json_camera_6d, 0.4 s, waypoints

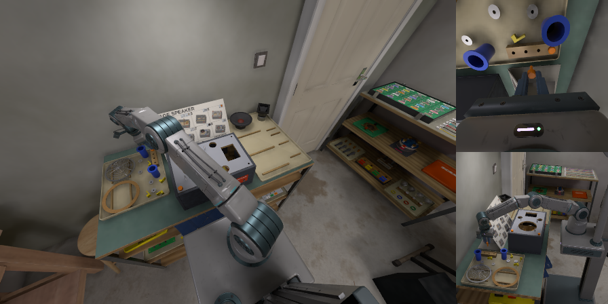R -428 -35 850, 19 55 81, -42 -70 58, 16. Base. Camera 1599, 0 -64 -77
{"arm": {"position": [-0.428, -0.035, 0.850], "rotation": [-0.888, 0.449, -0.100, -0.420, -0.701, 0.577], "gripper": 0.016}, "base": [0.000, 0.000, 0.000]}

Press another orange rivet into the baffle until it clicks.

{"arm": {"position": [-0.388, -0.069, 0.762], "rotation": [-0.884, 0.458, -0.096, -0.426, -0.704, 0.569], "gripper": 0.000}, "base": [0.000, 0.000, 0.001]}
